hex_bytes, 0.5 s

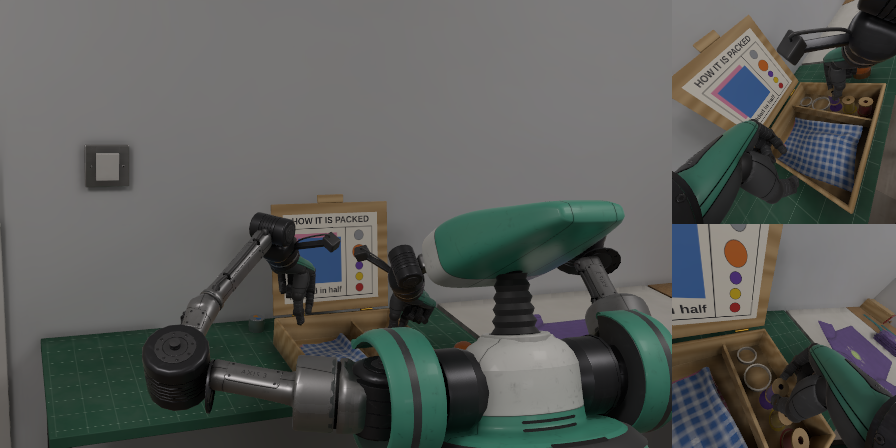R 176 650 1477, -15 98 15, 52 -5 85, 11, tips 16 29 124, 15 66 125, 6 45 63, -10 43 56, -22 42 51. L -17 590 1389, 12 99 -3, -25 0 -97, 22, tips 15 -21 124, 15 -73 125, 7 -43 74, -10 -40 66, -21 -39 60. Base. Camera 1502, 2 28 96, 100 -8 0

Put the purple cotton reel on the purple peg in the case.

7C57F5927800800800FFF800800800800800800800800800800800800800800800800800800800800800C4B800800800800800800800800800800800800800800800800800800
